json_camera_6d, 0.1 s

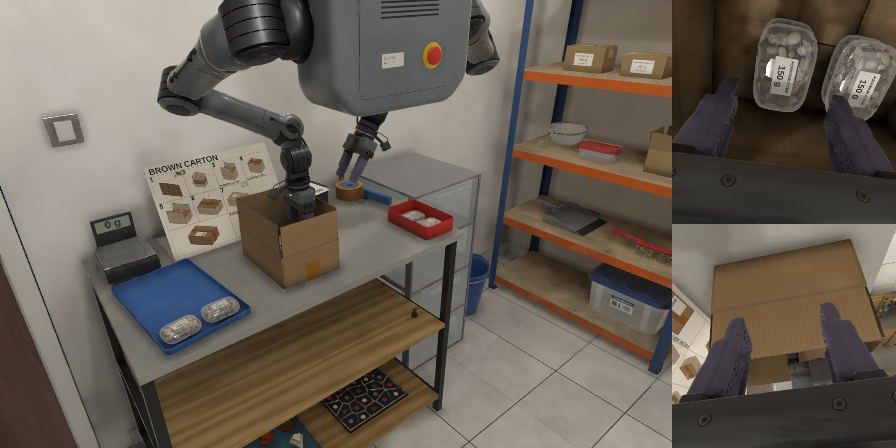R 35 -149 1406, -40 91 10, 59 34 -73, 57. L -100 10 1327, 4 90 44, -59 -34 73, 70. Base. Camera 714, -3 -90 -44
{"right": {"position": [0.035, -0.149, 1.406], "rotation": [0.700, 0.233, 0.675, 0.593, 0.336, -0.732], "gripper": 0.057}, "left": {"position": [-0.100, 0.010, 1.327], "rotation": [-0.804, 0.291, -0.519, -0.593, -0.337, 0.731], "gripper": 0.070}, "base": [0.000, 0.000, 0.000]}

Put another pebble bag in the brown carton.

{"right": {"position": [0.035, -0.149, 1.406], "rotation": [0.701, 0.232, 0.674, 0.593, 0.335, -0.732], "gripper": 0.057}, "left": {"position": [-0.106, -0.037, 1.300], "rotation": [-0.804, 0.286, -0.521, -0.594, -0.334, 0.732], "gripper": 0.070}, "base": [0.000, 0.000, 0.000]}
